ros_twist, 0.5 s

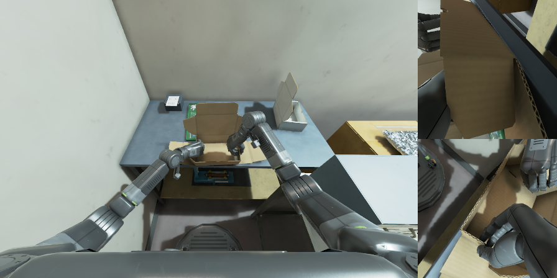R 477 -152 61, 2 -34 -94, -2 94 -34, 3, tips 16 35 124, 21 53 125, 3 53 125, -12 53 121, -27 51 109. L 539 66 29, 82 2 -58, -3 100 0, 0, tips 16 -38 125, 25 -50 126, 5 -51 124, -12 -50 121, -27 -50 109. Base. Head 0 50. Camera 66 0 664, 64 0 -77, 0 -100 0

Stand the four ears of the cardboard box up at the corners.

right_twist: {linear: {x: 0.003, y: -0.009, z: 0.071}, angular: {x: 0.06, y: -0.01, z: -0.12}}
right_gripper: {position: 0.023}
right_thumb: {thumb_x: -0.001, thumb_y: -0.023, thumb_z: 0.001}
right_index: {index_x: 0.000, index_y: 0.021, index_z: 0.001}
right_middle: {middle_x: 0.002, middle_y: 0.023, middle_z: 0.001}
right_ring: {ring_x: 0.000, ring_y: 0.024, ring_z: 0.002}
right_little: {little_x: 0.000, little_y: 0.028, little_z: 0.000}
left_twist: {linear: {x: 0.001, y: 0.000, z: 0.000}, angular: {x: 0.00, y: 0.00, z: 0.00}}
left_gripper: {position: 0.000}
left_thumb: {thumb_x: 0.003, thumb_y: 0.001, thumb_z: 0.000}
left_index: {index_x: 0.000, index_y: 0.000, index_z: 0.000}
left_middle: {middle_x: 0.000, middle_y: 0.000, middle_z: 0.000}
left_ring: {ring_x: 0.000, ring_y: 0.000, ring_z: 0.000}
left_little: {little_x: 0.000, little_y: 0.000, little_z: 0.000}
cmd_vel: {linear: {x: 0.000, y: 0.000}, angular: {z: 0.000}}
head: {pan: 0.00, tilt: 0.00}
